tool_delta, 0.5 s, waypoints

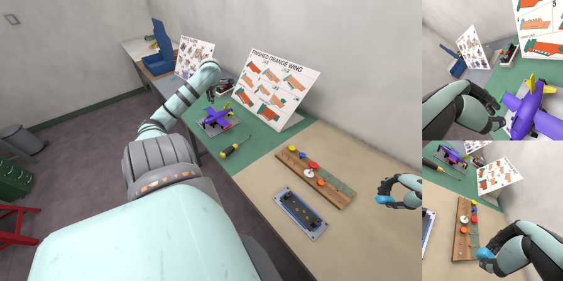R 395 415 143, -2 100 2, 14 -2 99, 13, tips 12 26 104, 17 51 105, 3 52 105. L -37 409 622, 0 100 0, 24 0 -97, 12, tips 13 -27 105, 18 -52 106, 3 -52 106. Base. Head 66 46. Camera 1385, -7 74 67, 100 10 0

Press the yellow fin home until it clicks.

R504509500499500498487t502516495i500488495m500496498 L500501499500500500501t500500499i500499499m500500500 B500500500 E500500
